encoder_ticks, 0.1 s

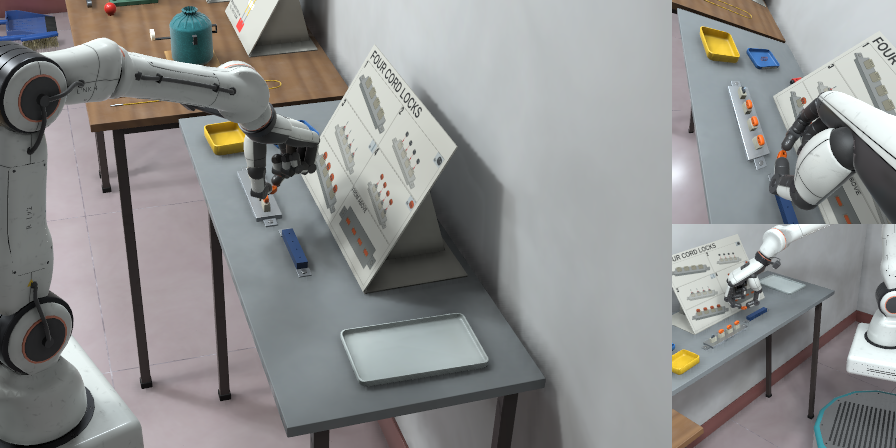R joints -13 3 113 6 34 -32, 601 175 77, -2 0 -100, 91 42 -2, 4, tips 24 48 155, 25 84 157, 9 62 97, -14 58 87, -30 57 79. Torso joints 342. Base. Camera -268 -1226 1077, 49 68 -55, 82 -58 1
1901,2082,3332,2119,2438,1687,4,24,48,155,25,84,157,9,62,97,-14,58,87,-30,57,79,342,0,0,2048

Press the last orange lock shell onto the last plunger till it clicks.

1840,2101,3312,1941,2411,1972,0,25,51,154,26,81,156,9,62,98,-14,58,86,-30,57,79,342,0,0,2048
